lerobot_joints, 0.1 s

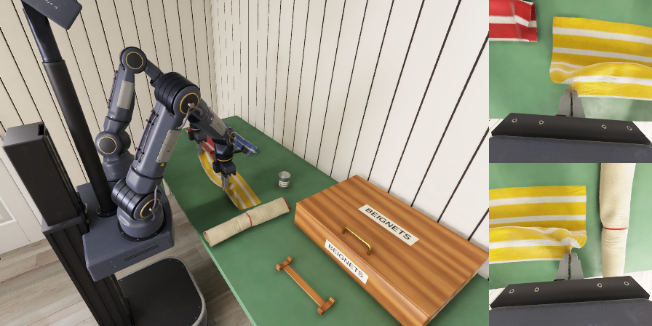R joints -22 30 -7 113 -22 45 36, 403 -120 125, -1 0 -100, -7 -100 0, 3. L joints -26 30 -24 111 -11 44 9, 422 182 125, -1 0 -100, -7 -100 0, 3. Torso joints 523. Base. Camera 14 -899 794, 44 71 -55, 85 -53 -1
{"right_j1.pos": -22.1, "right_j2.pos": 30.4, "right_j3.pos": -6.9, "right_j4.pos": 112.7, "right_j5.pos": -22.0, "right_j6.pos": 45.4, "right_j7.pos": 36.5, "right_grip.pos": 2, "left_j1.pos": -26.2, "left_j2.pos": 30.2, "left_j3.pos": -24.4, "left_j4.pos": 110.5, "left_j5.pos": -11.3, "left_j6.pos": 44.4, "left_j7.pos": 9.0, "left_grip.pos": 2, "t1.pos": 522.7, "forward.pos": 0.0, "left.pos": 0.0, "turn_left.pos": 0.0}

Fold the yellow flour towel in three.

{"right_j1.pos": -21.9, "right_j2.pos": 30.7, "right_j3.pos": -6.8, "right_j4.pos": 112.1, "right_j5.pos": -21.9, "right_j6.pos": 45.7, "right_j7.pos": 36.2, "right_grip.pos": 3, "left_j1.pos": -25.9, "left_j2.pos": 30.4, "left_j3.pos": -24.4, "left_j4.pos": 109.9, "left_j5.pos": -11.2, "left_j6.pos": 44.7, "left_j7.pos": 8.8, "left_grip.pos": 3, "t1.pos": 522.7, "forward.pos": 0.0, "left.pos": 0.0, "turn_left.pos": 0.0}
